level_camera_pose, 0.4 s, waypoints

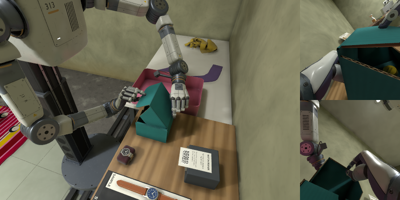R -25 483 569, 94 -11 -31, -11 -99 3, 0, tips 15 40 124, 17 56 125, 7 45 63, -10 42 56, -22 42 51. L 111 541 516, -3 86 -50, 7 50 86, 2, tips 17 -35 124, 16 -61 125, 6 -43 75, -10 -40 66, -21 -39 60. Base. Camera 1443, 0 66 75, 100 -1 0
R494621392594489469489401503000t500500500i500500500m500500500r500500500l500500500 L528635379497586450507550586002t500500500i500500500m500500500r500500500l500500500 B500500500

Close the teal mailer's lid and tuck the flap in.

R495624391594506468506400498027t500471500i498526499m500499504r500499503l500499503 L527636379496586450507550586012t507510502i499499500 B500499500
